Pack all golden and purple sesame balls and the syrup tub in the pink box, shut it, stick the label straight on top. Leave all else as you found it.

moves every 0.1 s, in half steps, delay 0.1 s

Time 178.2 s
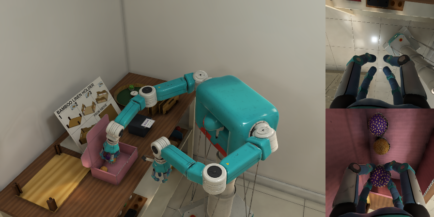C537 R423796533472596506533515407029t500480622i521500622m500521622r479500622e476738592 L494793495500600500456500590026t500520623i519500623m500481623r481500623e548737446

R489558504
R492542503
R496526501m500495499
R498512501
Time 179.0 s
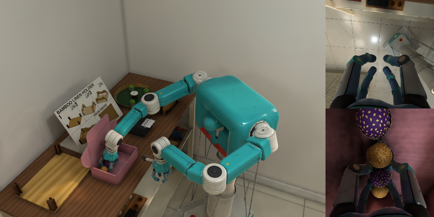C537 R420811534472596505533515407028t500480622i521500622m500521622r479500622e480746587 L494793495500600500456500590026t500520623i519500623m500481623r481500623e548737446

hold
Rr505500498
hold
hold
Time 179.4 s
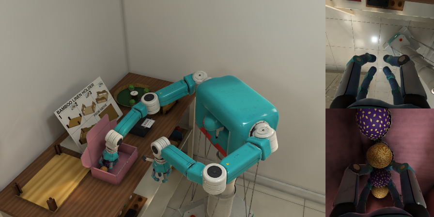C537 R420811534472596506533515407028t500480622i521500622m500521622r479500622e480746587 L494793495500600500456500590026t500520623i519500623m500481623r481500623e548737446

hold
Rr504500499
hold
hold
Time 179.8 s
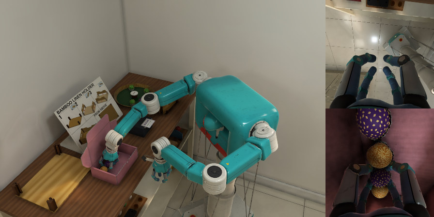C537 R420811534472596506533515407028t500480622i521500622m500521622r479500622e480746587 L494793495500600500456500590026t500520623i519500623m500481623r481500623e548737447

hold
hold
hold
hold
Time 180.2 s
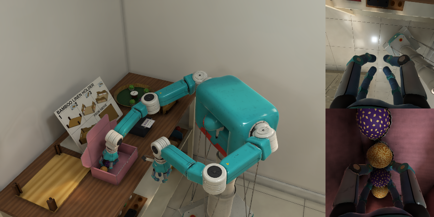C537 R420811534472596506533515407028t500480622i521500622m500521622r479500622e480746587 L494793495500600500456500590026t500520623i519500623m500481623r481500623e548737447

Rt500497501i502500500m500501500r498500500
Rt500486501i513500501m500513501r487500501
Rt500479501i520500501m500520501r480500501
Rt500482500i518500500m500519500r481500500
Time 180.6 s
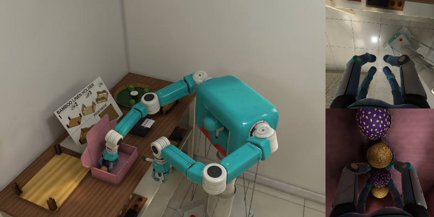C537 R420811534472596506533515407044t500471623i528500623m500528623r472500623e480746587 L494793495500600500456500590026t500520623i519500623m500481623r481500623e548737447

Ri511500500m500512500r488500500
Ri508500501m500505500r495500500
Ri507500501m500501500
R503498501i508500501
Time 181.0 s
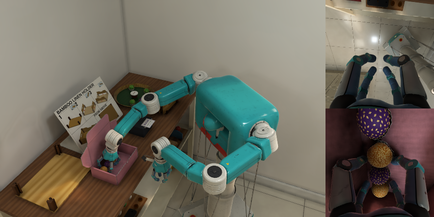C537 R420811534472596506533515407072t500457623i539500623m500543624r458500623e480746587 L494793495500600500456500590026t500520623i519500623m500481623r481500623e548737447

R504486501i508500500
R508468499i508500500
R513446500i502500500
R521432505500500500500i498500500
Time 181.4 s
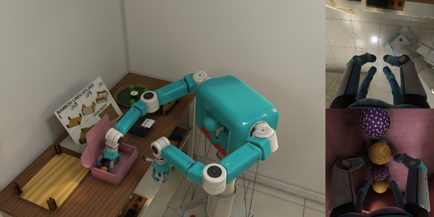C537 R421807534472596506533515407072t500457623i546500623m500543624r458500623e479744588 L494793495500600500456500590026t500520623i519500623m500481623r481500623e548737447

R533434528501498496500i497500500
R547444555500494494500i497500500
R555456578500492494500
R559464589500492494500
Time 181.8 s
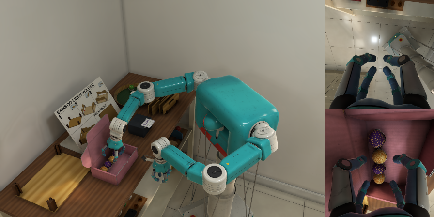C537 R429795541474597505536514408072t500457623i544500623m500543624r458500623e473737602 L494793495500600500456500590026t500520623i519500623m500481623r481500623e548737446

R559472594499494492500
R555476599499494492500
R548482604e511476609
R542484606501496496500
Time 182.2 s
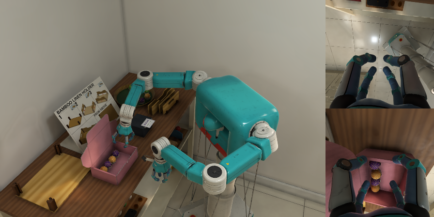C537 R441789562479598503541512410072t500457623i543500623m500543624r458500623e471733627 L494793495500600500456500590026t500520623i519500623m500481623r481500623e548737447

R536488608
R531492610
R524492610
R523492611501500497500
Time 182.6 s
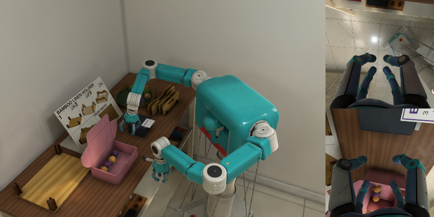C537 R448788585480598503542511410072t500457623i543500623m500543624r458500623e477728650 L494793495500600500456500590026t500520623i519500623m500481623r481500623e548737447

R518494610499498496500
R512496612
R509496614499500496500
R506496612499500496500
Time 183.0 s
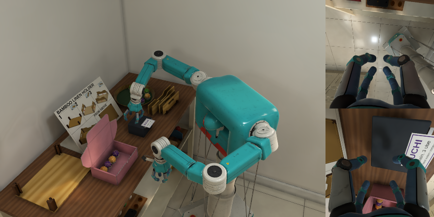C537 R451787609482598502543510410072t500457623i543500623m500543624r458500623e490722670 L494793495500600500456500590026t500520623i519500623m500481623r481500623e548737447

R502496612499498496500
R498496613498498494500
R494496615498498494500
R493498613498498494500
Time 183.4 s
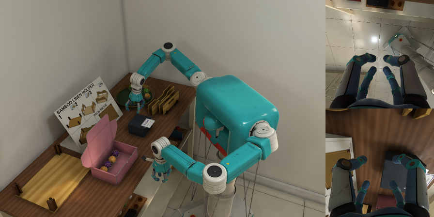C537 R451787633486599500545507411072t500457623i543500623m500543624r458500623e505714682 L494793495500600500456500590026t500520623i519500623m500481623r481500623e548737447

R491498612500498494500
R489498612498498494500
R489498612498498494500
R489496612498498494500
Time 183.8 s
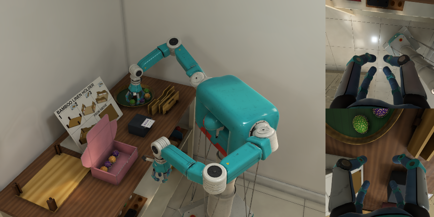C537 R449787657490599498546503411072t500457623i543500623m500543624r458500623e515708686 L494793495500600500456500590026t500520623i519500623m500481623r481500623e548737447

R487496613498498494500
R486498611498498494500
R486498611500498494500
R486500611500496494500
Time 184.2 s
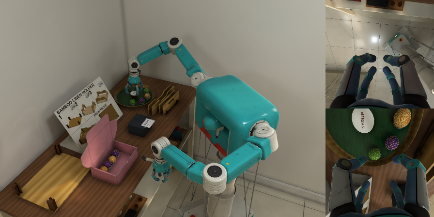C537 R446787681495600497547499412072t500457623i543500623m500543624r458500623e517707687 L494793495500600500456500590026t500520623i519500623m500481623r481500623e548737447

R487504607498496494500
R488512598499498496500
R491524569499500498500
R496536537
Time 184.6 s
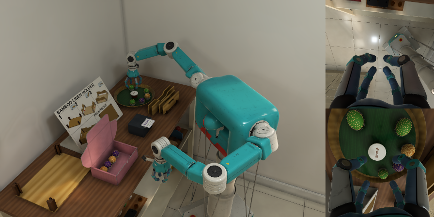C537 R444789701499600495549496413072t500457623i543500623m500543624r458500623e512713686 L494793495500600500456500590026t500520623i519500623m500481623r481500623e548737447

R499528515502500499500
hold
R501500502
hold
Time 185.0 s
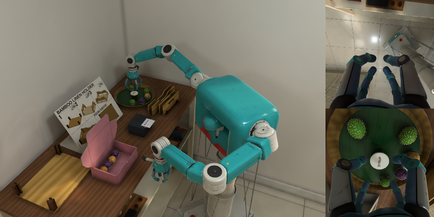C537 R443794706500600496549496413072t500457623i543500623m500543624r458500623e509718685 L494793495500600500456500590026t500520623i519500623m500481623r481500623e548737447

hold
R502516499
R501540497e487512494
R501560497
R499566498
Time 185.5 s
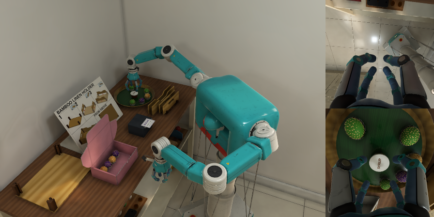C537 R443797705500600496548496413072t500457623i543500623m500543624r458500623e507719685 L494793495500600500456500590026t500520623i519500623m500481623r481500623e548737447

R502560499
R502544499
R502524499
hold
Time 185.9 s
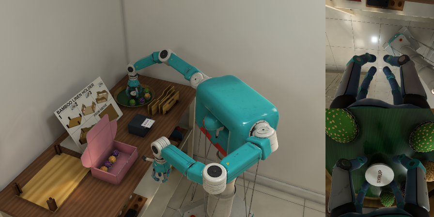C537 R443811705500600496549496413072t500457623i543500623m500543624r458500623e504725684 L494793495500600500456500590026t500520623i519500623m500481623r481500623e548737447

hold
hold
Rt500507500i493500500m500493500r507500500
Rt500512500i488500500m500488500r512500500
Rt500512500i488500500m500488500r512500500
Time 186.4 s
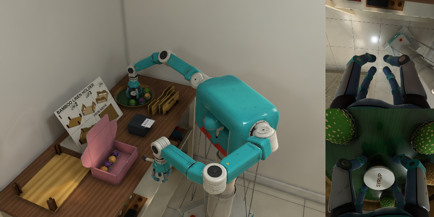C537 R443813705500600496549496413069t500459623i542500623m500541624r459500623e504726684 L494793495500600500456500590026t500520623i519500623m500481623r481500623e548737447

Rt500512500i488500500m500488500r512500500
Rt500503500i495500499m500495499r505500499
Rt500501500i498500500r502500500
Rt500503499i497500499m500496499r504500499
